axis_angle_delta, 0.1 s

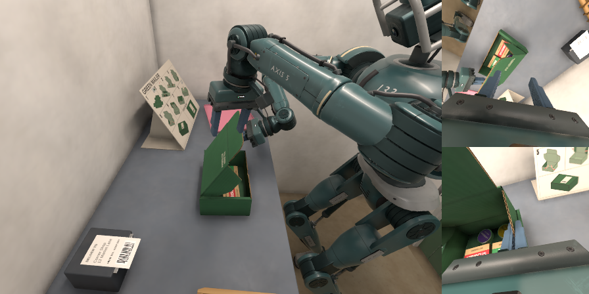R 495 -88 126, 88 -2 -47, -4 -100 -2, 2. L 519 124 309, 14 -13 -98, 93 37 9, 60. Base. Camera 545 628 615, -2 -81 -58, -100 1 2

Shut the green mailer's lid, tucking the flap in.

right position: 0.1 -0.1 -0.2; rotation: -0.13 0.89 -0.43 0.5; gripper: 0.4
left position: 0.9 -3.8 -0.3; rotation: 0.36 0.35 -0.86 16.2
base: 0.0 0.0 0.0
